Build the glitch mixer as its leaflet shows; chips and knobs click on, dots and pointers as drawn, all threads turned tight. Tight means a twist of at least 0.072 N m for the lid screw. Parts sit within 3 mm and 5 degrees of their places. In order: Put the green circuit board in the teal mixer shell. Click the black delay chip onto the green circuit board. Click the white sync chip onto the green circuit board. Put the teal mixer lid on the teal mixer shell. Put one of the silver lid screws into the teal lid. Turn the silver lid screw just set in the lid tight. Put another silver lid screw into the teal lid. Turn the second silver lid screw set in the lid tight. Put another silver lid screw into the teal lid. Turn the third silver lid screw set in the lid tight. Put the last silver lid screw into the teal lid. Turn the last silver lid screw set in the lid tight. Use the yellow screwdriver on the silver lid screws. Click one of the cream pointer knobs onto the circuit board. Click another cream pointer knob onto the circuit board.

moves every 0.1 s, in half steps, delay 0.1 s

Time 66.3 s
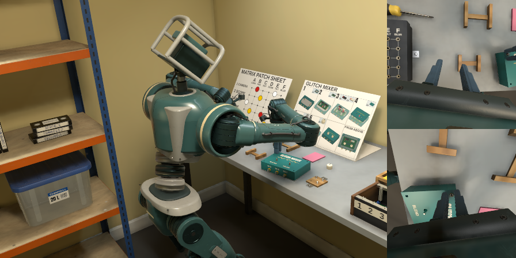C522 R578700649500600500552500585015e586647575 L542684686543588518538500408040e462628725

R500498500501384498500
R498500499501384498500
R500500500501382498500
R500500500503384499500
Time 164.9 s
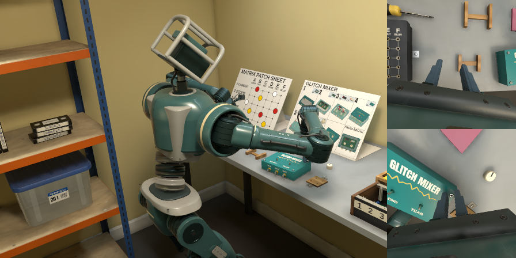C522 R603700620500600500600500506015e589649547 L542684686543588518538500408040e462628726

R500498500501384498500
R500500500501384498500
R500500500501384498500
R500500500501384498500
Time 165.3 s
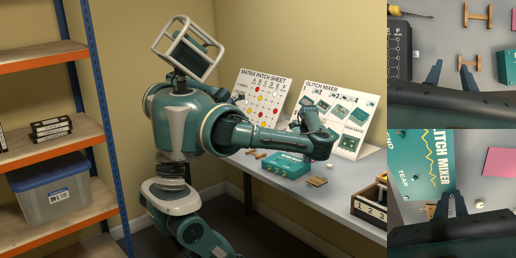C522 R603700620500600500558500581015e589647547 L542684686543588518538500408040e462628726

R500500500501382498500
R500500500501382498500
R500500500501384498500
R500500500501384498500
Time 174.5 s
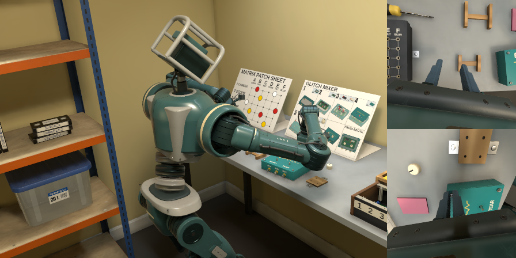C522 R603700620499600499423499436007e587656549 L542684686543588518538500408040e462628726

R500498500499600502510
R500498500500518500508
R500500500501430498500
R500502500501390498500
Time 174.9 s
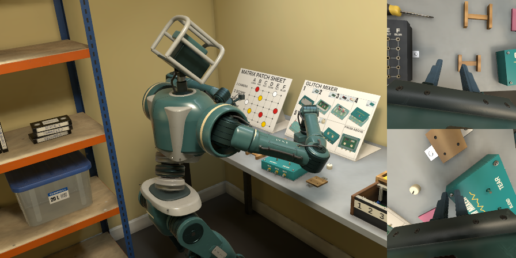C522 R603699620500600500405500468015e586659549 L542684686543588518538500408040e462628726

R500500500501384498500
R500500500501384498500
R500500500501382498500
R501502498501384498500
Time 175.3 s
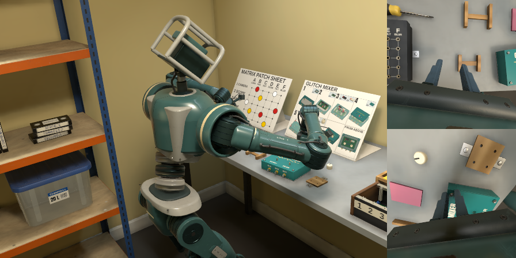C522 R603699620500600500465500407015e587655548 L542684686543588518538500408040e462628725

R500500500501384498500
R500500500502382496500
R500500500502382496500
R500498500501384498500
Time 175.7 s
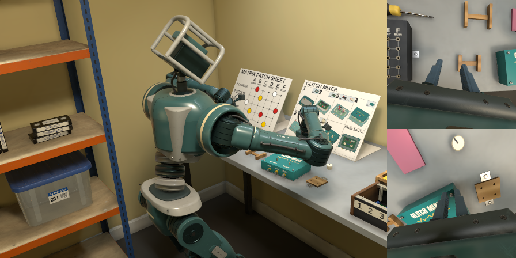C522 R603700620500600500551500414015e588652548 L542684686543588518538500408040e462628725

R498500499501384498500
R500500500501384498500
R500500500501384498500
R500500500501384498500
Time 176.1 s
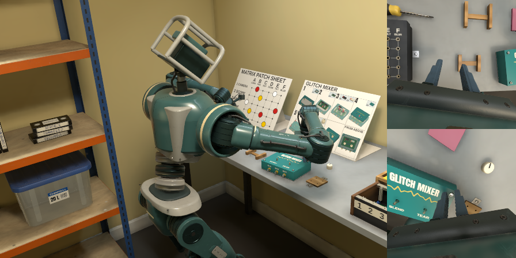C522 R603699620500600500599500485015e589650547 L542684686543588518538500408040e462628725

R500500500501382498500
R500500500501382498500
R500500500501384498500
R500500500501384498500
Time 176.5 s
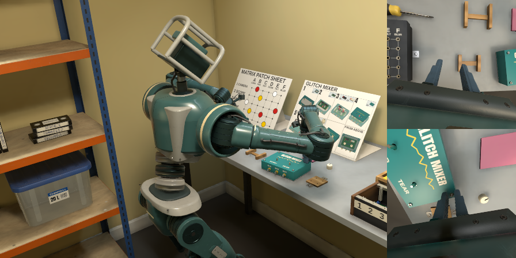C522 R603700620500600500573500568015e589648547 L542684686543588518538500408040e462628725

R500500500501382498500
R500500500501384498500
R500500500501384498500
R500500500501384498500
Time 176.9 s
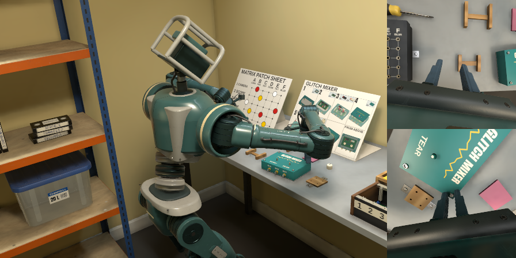C522 R603700620500600500493500600015e590646547 L542684686543588518538500408040e462628725

R500498500501382498500
R500500500501382498500
R500502500501392498500
R500500500500434500500
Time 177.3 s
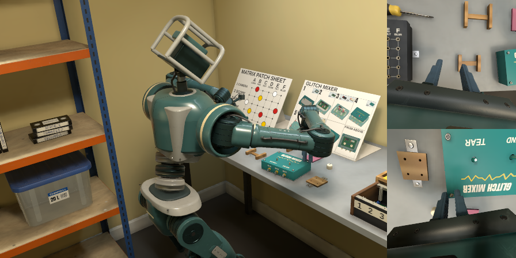C522 R603700620500600500418500557015e590644547 L542684686543588518538500408040e462628725

R500498500500478500500
R499500502500496500500
hold
R500500500500508500485
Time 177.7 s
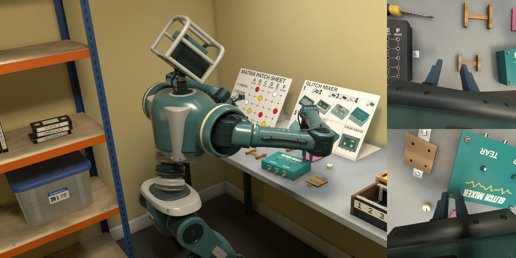C522 R603699620500600500408500540015e590644547 L542684686543588518538500408040e462628725

R501500498500550500500
R503500499499594502500
R502500501499614502500
R502500501499616502500
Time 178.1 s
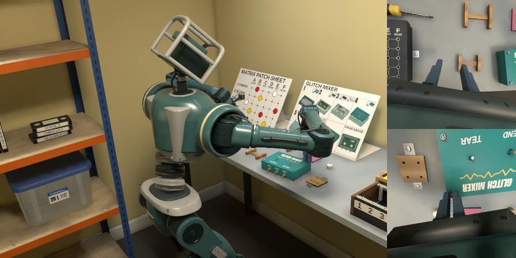C522 R603699620500600500438500578007e590644547 L542684686543588518538500408040e462628726

R500500500499616502500
R500500500499618502500
R501500498499618502500
R501500498499616502500
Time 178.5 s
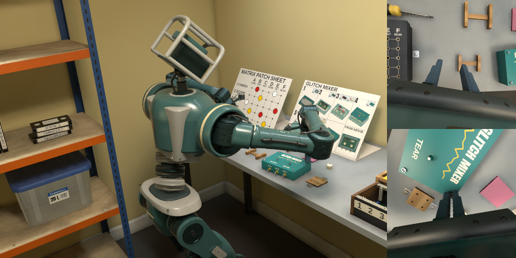C522 R603699620500600500522500598007e590646547 L542684686543588518538500408040e462628726

R501500498499616502500
R500500500499616502500
R500500500498618504500
R500500500498618504500
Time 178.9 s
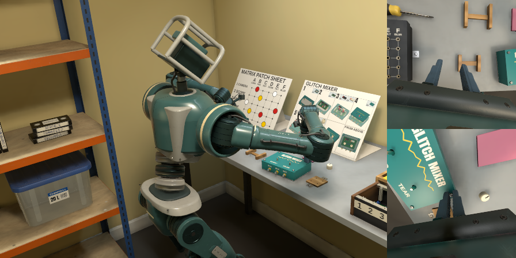C522 R603700620501600500590499544007e589648547 L542684686543588518538500408040e462628726

R500500500499616502500e498504499
R500500500499616502500
R500500500499618502500
R500500500499616502500
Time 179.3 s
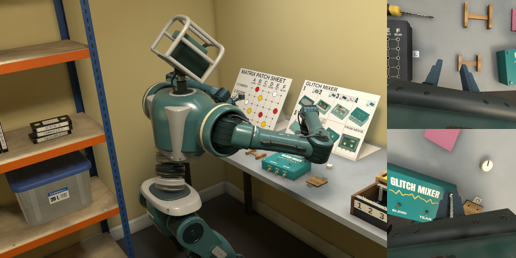C522 R603700620500600500590500457007e589650547 L542684686543588518538500408040e462628725

R498500499499616502500
R498500499499616502500
R500500500498618504500
R500500500500618504500
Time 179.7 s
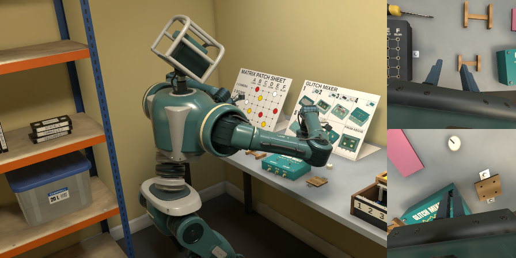C522 R603700620500600499524499403007e588653548 L542684686543588518538500408040e462628726

R500500500499616502500
R500500500499616502500
R500500500499618502500
R500500500499618502500
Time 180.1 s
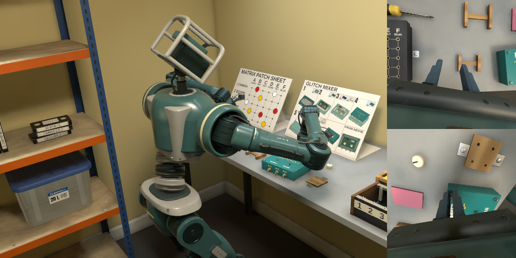C522 R603700620500600500439500421007e587656548 L542684686543588518538500408040e462628726

R499500502498616504500
R499500502498600504510
R500500500500520500508
R500500500501434498500
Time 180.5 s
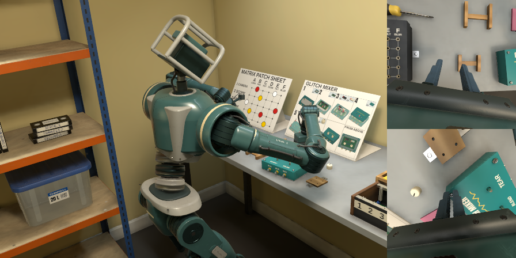C522 R603700620500600500402500483013e586659549 L542684686543588518538500408040e462628726

R500500500501396498500
R500500500501388498500
R500500500501388498500
R500500500501386498500
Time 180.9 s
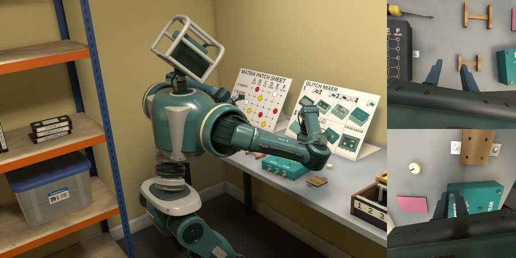C522 R603700620500600500442500419015e587656548 L542684686543588518538500408040e462628726

R500498500501388498500
R500500500501388498500
R500500500501388498500
R500500500501388498500
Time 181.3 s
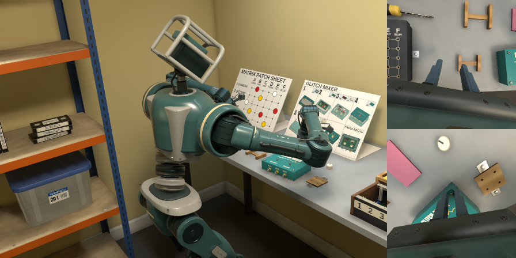C522 R603700620500600500524500403015e588653548 L542684686543588518538500408040e462628726

R500500500501388498500
R500500500501388498500
R500500500501388498500
R500500500501388498500
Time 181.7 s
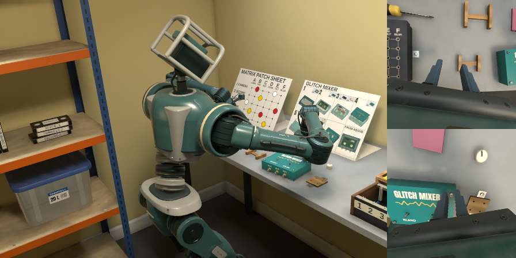C522 R603700620500600499589500455015e589651548 L542684686543588518538500408040e462628726

R500500500503388499500
R500500500503388499500
R500498500502388496500
R500498500502388496500
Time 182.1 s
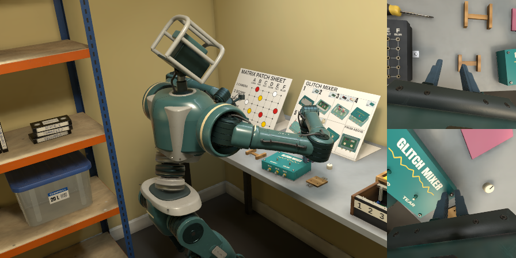C522 R603700620500600500592500538015e589648547 L542684686543588518538500408040e462628726

R500500500501388498500
R500500500501388498500
R500500500501388498500
R500500500501388498500
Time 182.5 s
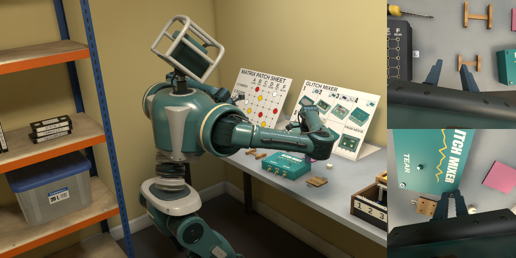C522 R603699620500600501532499595015e590646547 L542684686543588518538500408040e462628726

R500500500501388498500
R500500500501396498500
R500500500501436498500
R500502500498486499485
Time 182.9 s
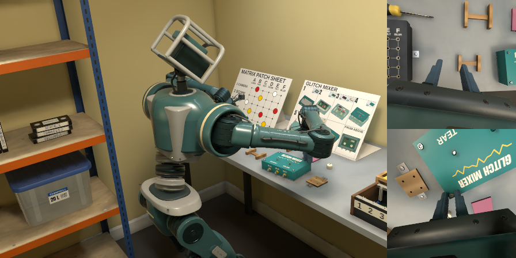C522 R603699620500600501456499590015e590645547 L542684686543588518538500408040e462628726

R500502500497544501500
R500500500499590502500
R500500500499610502500
R500500500499612502500
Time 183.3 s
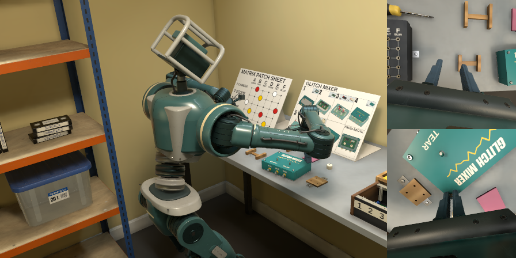C522 R603700620500600500496500600007e590645547 L542684686543588518538500408040e462628726

R500500500499612502500
R500500500499612502500
R500500500499612502500
R500500500499612502500
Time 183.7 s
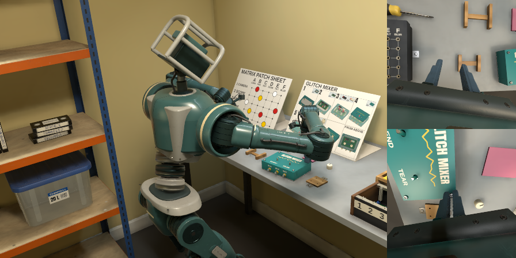C522 R603700620500600500573500568007e589647547 L542684686543588518538500408040e462628726

R500500500499612502500
R500500500499612502500
R500500500499612502500
R500500500499612502500
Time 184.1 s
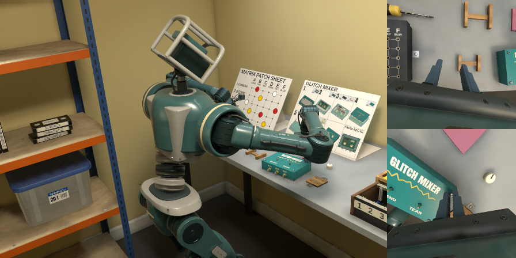C522 R603700620500600500599500489007e589650547 L542684686543588518538500408040e462628726

R500500500499612502500e500502500
R500500500499612502500
R500500500499612502500
R500500500499612502500
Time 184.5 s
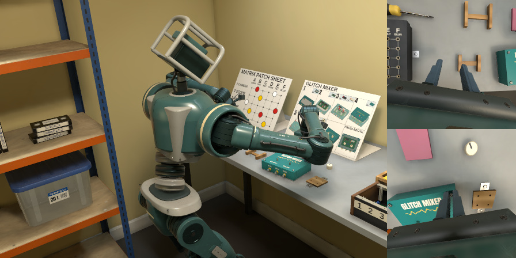C522 R603700620500600500557500418007e589651548 L542684686543588518538500408040e462628725

R500498500499614502500
R500498500498612504500
R500498500501612503500
R500498500499612502500
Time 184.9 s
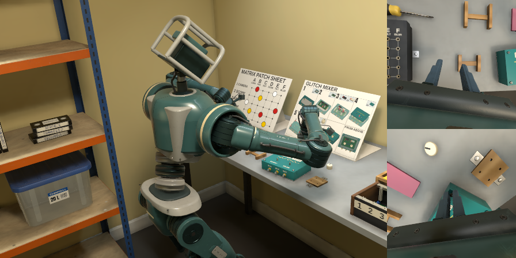C522 R603700620500600499475499403008e588654548 L542684686543588518538500408040e462628725

R500498500499614502500
R500498500499614502500
R500498500499612502500
R500500500499604502500
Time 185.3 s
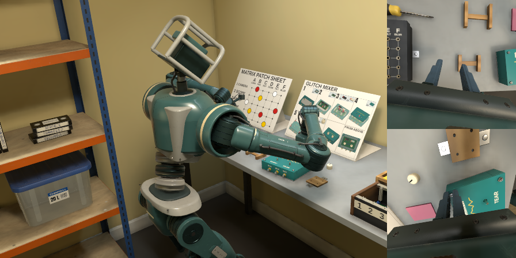C522 R603700620500600500410500456007e587657548 L542684686543588518538500408040e462628726

R500500500499566502500
R500500500500522500500
R500500500500504500500
hold
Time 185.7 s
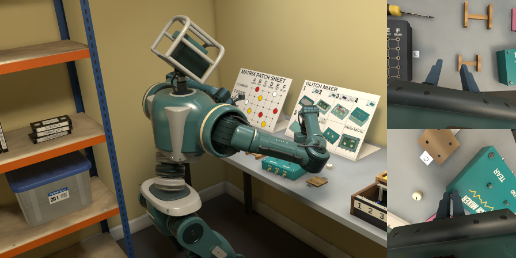C522 R603700620500600500400500494007e586659549 L542684686543588518538500408040e462628726

hold
hold
hold
R500502500
hold
hold
R500502500500500500512
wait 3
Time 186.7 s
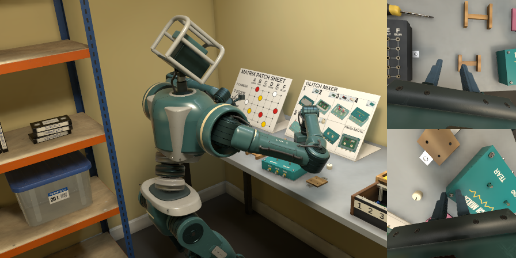C522 R603700620500600500400500494019e586659549 L542684686543588518538500408040e462628725

R500492500500486500500 L497500505493486496500
R503478499501458498500 L491500518480460491500
R512460490500438496500 L480500537469444490500
R526446477501434489500 L471500559462442491500
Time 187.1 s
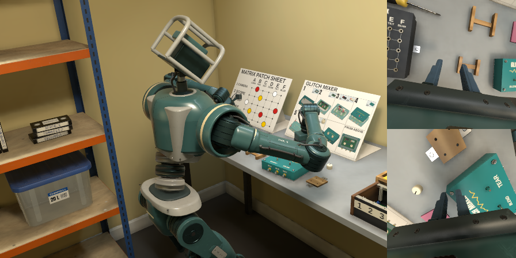C522 R604697620500600500404500473019e586657549 L540684688543588517556488418040e459629726

R542446463502434483540 L463502573455446492506
R558454449501434478500 L457502581451448494500e390500489
R571468443499436472500 L456502583450450496500e407496483
R577480436496436469500 L456500583448450500500e422498481
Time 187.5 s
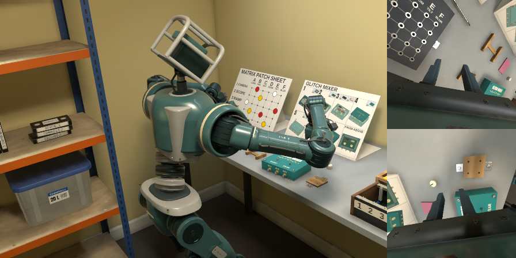C522 R614686610513599503430512430037e588650540 L532684705544590503582462456046e439631725

R578488435494438469500 L456500583446450503500e441500483
R579490433490438468500 L455500585446450508500
R575492436486438466500 L455502585447452510500
R573494439483440468500 L456500583448452513500
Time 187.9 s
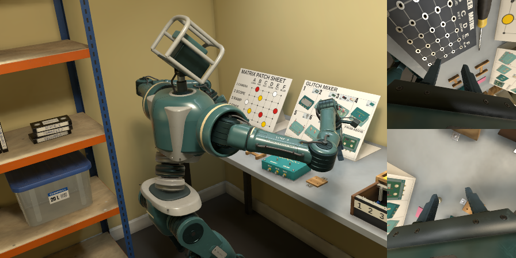C522 R631683595533594508474517405059e585645525 L522684724543588482590457507046e425631721

R562494447480440474500 L456502579449452519500
R543494462475440478500 L461506570452450522500
R525496479481454485500 L471510555457448522500
R511498492490478493500 L483514532465446524500
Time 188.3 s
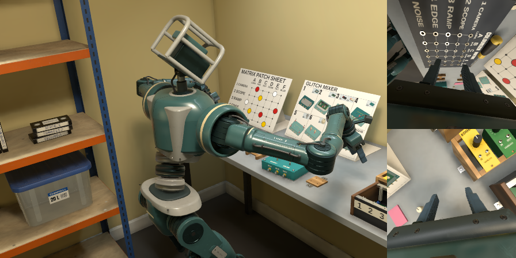C522 R642681585545589511520502402059e581642515 L513685740542584465583481553046e425631721

L493512514475458521500
L497506505490480511500
hold
hold
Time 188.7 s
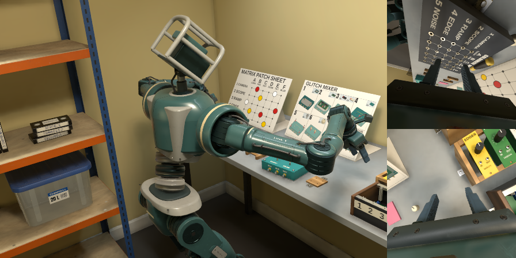C522 R643681584546588511525499403059e581642514 L512687743541583462568500574046e428632722

hold
B500502498
B501507491
R499500502 B503513482
L500502500 B504519474
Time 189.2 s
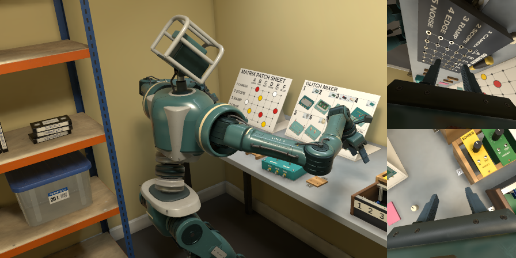C522 R642681583546588510523499403059e579642514 L514687744540583461569500572046e428632724

B505525467
B506529460
B507532456
B507533455
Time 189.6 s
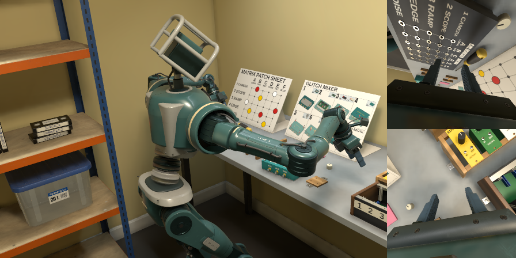C522 R636681576547588505513499401059e567642514 L526687750536583457577500564046e438632737

B507532456
B506530458
B506527463
B505523469
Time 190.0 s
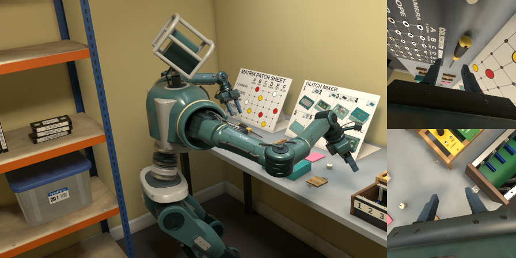C522 R627681568547588499499499400059e551642516 L542687755530583453585500553046e453632755

B503517477
B502510485
B501504494
hold
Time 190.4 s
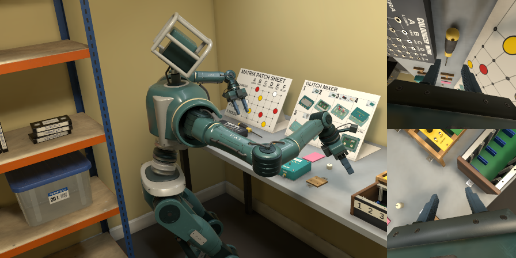C522 R623681564547588496493499400059e542642518 L549687756527583451588500548046e463632763

hold
hold
hold
L499510497
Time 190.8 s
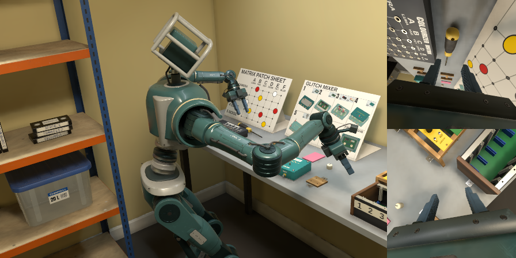C522 R623681564547588496493499400059e542642518 L549687756527583451588500548046e463632763

L497522494
L493538487500498500500
L493550487
L496552491
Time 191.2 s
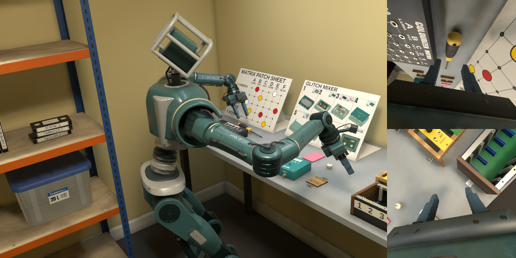C522 R623681564547588496493499400059e542642518 L548693754527583451587500548046e462633763

L497548494
L497542496
L498538499
L499528502
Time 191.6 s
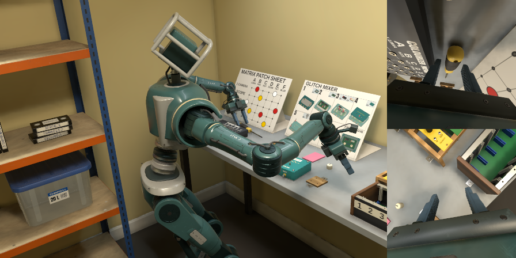C522 R623681564547588496493499400059e542642518 L548703753527583451587500549046e463635763

L501518503
L500508500
hold
hold
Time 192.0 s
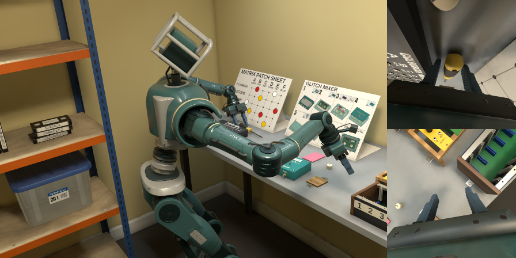C522 R623681564547588496493499400059e542642518 L548707753527583451587500549046e464636763

L500500500500500500460
L500500500500500500460
L500500500500500500460
L500500500500500500466
hold
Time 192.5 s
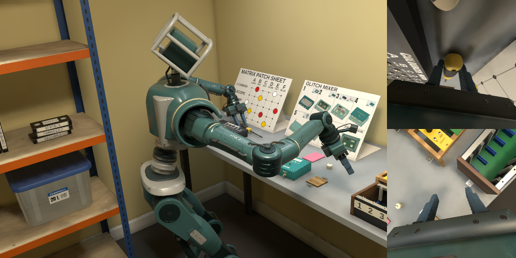C522 R623681564547588496493499400059e542642518 L548707753527583451587500549033e464636763

hold
L500482500
L502462501
L503436499
